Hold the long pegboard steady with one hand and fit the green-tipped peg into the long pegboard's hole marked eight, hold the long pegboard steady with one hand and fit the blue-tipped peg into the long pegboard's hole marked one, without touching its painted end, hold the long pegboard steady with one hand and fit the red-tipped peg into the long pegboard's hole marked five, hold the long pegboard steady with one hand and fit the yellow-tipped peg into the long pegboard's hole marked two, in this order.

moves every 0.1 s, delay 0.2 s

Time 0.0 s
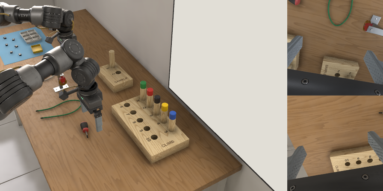C539 R454720479500600500447500585110e407651436 L415726587500600500447500585110e350664579

hold
R500497500 L500497500
R500491500e500491500 L500491500e500491500
R499483500e500482499 L500483500e500482501
R499476500e500476500 L499476500e500476500
R499471500e498475503 L499471500e500476495
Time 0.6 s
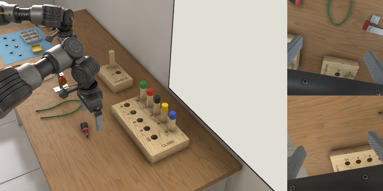C539 R454717479500600500447500585110e407648437 L415722587500600500447500585110e350661579

R500472500e498476503 L500472500e500477495
R500476500e499477501 L500476500e500478498
R500479500e500478499 L500479500e500479501
R500479500e501478499 L500479501e500478501
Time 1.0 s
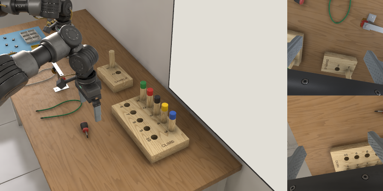C539 R454706479500600500447500585110e406638437 L415712587500600500447500585110e350651577

R500480500e502479499 L500480500e500478502
R500485500e503482497 L499485500e500480506
hold
hold
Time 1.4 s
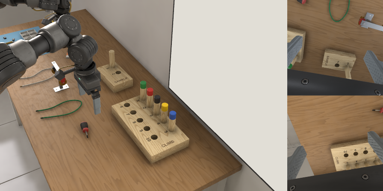C539 R454698479500600500447500585110e407629437 L415704587500600500447500585110e350642579

hold
hold
hold
hold
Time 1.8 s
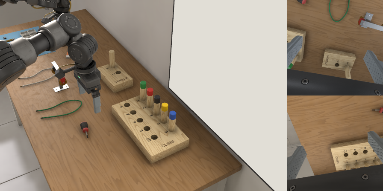C539 R454698479500600500447500585110e407629437 L415704587500600500447500585110e350642579

B505500500
B518500500
B534500500
B547500500
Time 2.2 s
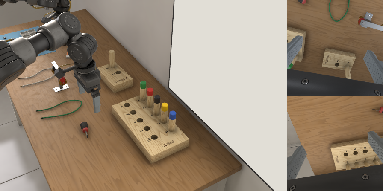C539 R455697480501600500447500585110e410629438 L416703588501600500447500585110e352642581

B552500500
B551500499
B543500499
B528500499
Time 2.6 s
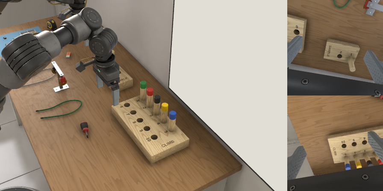C539 R474699492500600500447500585110e426629449 L435705600500600500447500585110e369642591

hold
hold
hold
hold
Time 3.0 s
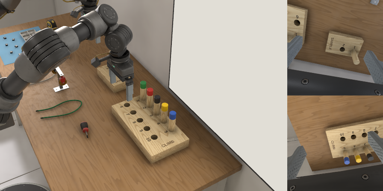C539 R480698495500600500447500585110e432629452 L441704603500600500447500585110e376642595

R502501502
hold
hold
hold
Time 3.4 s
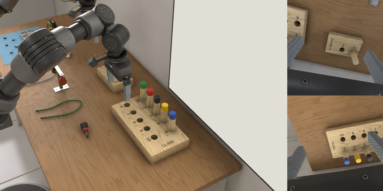C539 R479698495500600500447500585110e432629452 L441704603500600500447500585110e375642595

R497499499500500500460 L498502498500505499460
R499500500500500500460 L499506498499511497460
R501500501500500500460 L500513497498519495460e487494532
R501500502500500500460 L501516496497526493460e484495539
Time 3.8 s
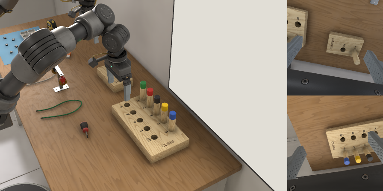C539 R479698494500600500447500585101e432629452 L440705602502600499453501588102e374641598

R499499501500500500460 L500518494496530492460e485499538
L500519492496532491460
L500520491498533490460
L502520491499533489460
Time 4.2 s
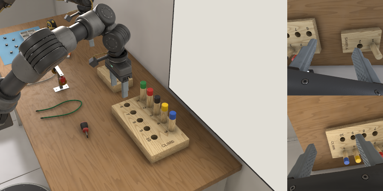C539 R479698495500600500447500585056e432629452 L440712600510599492492508599049e369641613

L503521491500532489465
L503522491500532489500
L503521491501532488500e494508519
R500500500 L503520491502531487500e494507517
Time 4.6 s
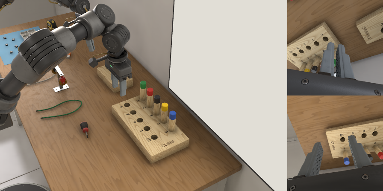C539 R479698495500600500447500585046e432629452 L441721596520597485538506592000e366644624

L503520491503531486500e496509515
L504521491503531486500e498511514
L506521491504531485500
L506521491505530485500
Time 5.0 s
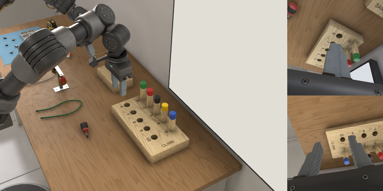C539 R479698495500600500447500585046e432629452 L443730592530593477574492566000e364648630

L506521491506530484500
L507520490507529483500
L507521490508529482500e504513506
L507520490508528482500e505513505
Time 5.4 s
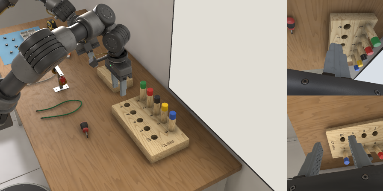C539 R479698495500600500447500585046e432629452 L446738588539587470591469529000e365653634

L508520490509528482500e506518507
L509520490509527481500e506527512
L509521490510527480500e506530512
L509521490511526480500e506526508
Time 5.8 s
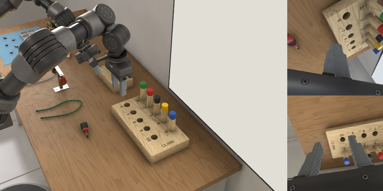C539 R479698495500600500447500585046e432629452 L449747584547580463583446488000e367661637

L510520490512525479500e507528507
L511520489513524479500e507531507
L511520489513524478500e506536508
L512520489513523478500e505535506
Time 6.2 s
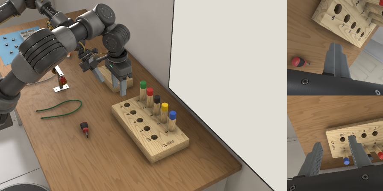C539 R479698495500600500447500585046e432629452 L453755580555572457554431453000e370673640

L512520490514522477500e506531502
L512519489515521477500e506534501
L512519489515520477500
L511517490513518479500e505533499
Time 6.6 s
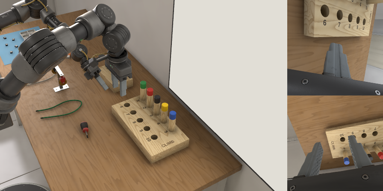C539 R479698495500600500447500585046e432629452 L458763575562562452513432428000e373686641

L509513493510513484500e502528500
L506509495507509489500
L503505497504505494500
hold
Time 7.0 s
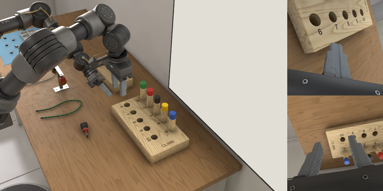C539 R479698495500600500447500585046e432629452 L462769572566555448483444419000e374697640

hold
hold
hold
hold
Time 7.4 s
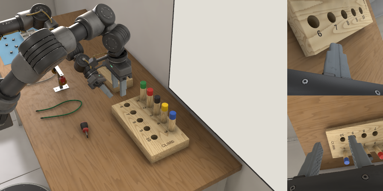C539 R479698495500600500447500585046e432629452 L463769572566554448480446418000e374698640

R500499498
R500497494501501500500
R500495489502501499500
R500494484503501499500
R500494479504502499500
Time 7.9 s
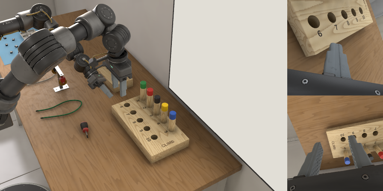C539 R479697493500600501448499585046e431629450 L463769572566554448480446418000e374698640

R500493475505502500500e490500475
R500493472505502500500e488501472
R499494469506502499500e487503468
R497496466507502499500e486508463
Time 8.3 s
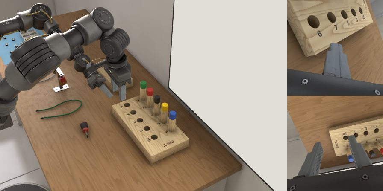C539 R479694483501600508450494586046e428629440 L463769572566554448480446418000e374698640

R495498465509502500500e485511460
R494500464510501501500e485515459
R493504465511500501500e484520457
R491508467512500500500e485525457
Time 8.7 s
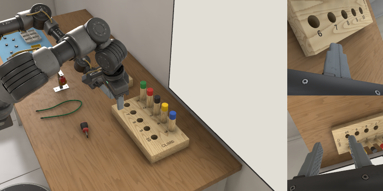C539 R478693469502598520452483586046e422634424 L462769572566554448480446418000e374698640

R490513471513499501500e485530456
R489516475514497501500e488534459
R489520481516495501500e490540461
R488524489516493501500e493545465
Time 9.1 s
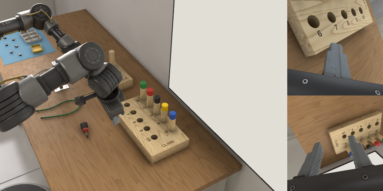C539 R474698457500592538450467580046e416646406 L462769572566554448480446418000e374697640

R488526497517491501500e497549470
R489526506517489500500e502552476
R491528514518488499500e507555482
R495531522517486496500e512556489
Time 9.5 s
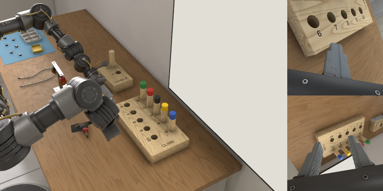C539 R469708455494580559442449563046e415666393 L462769572566554448480446418000e374698640

R504538528514484492500e520557498
R514546535510482485500e530559509
R523553545506480479500
R528552556503478475500e543553531
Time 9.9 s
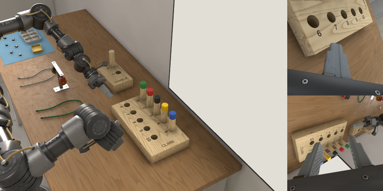C539 R470724465487568572425446538046e422689391 L462769572566554448480446418000e374698640

R526548565500477473500e543545540
R524539575498475469500e546535549
R520529580496473467500e545523556
R517518583494472465500e543513562
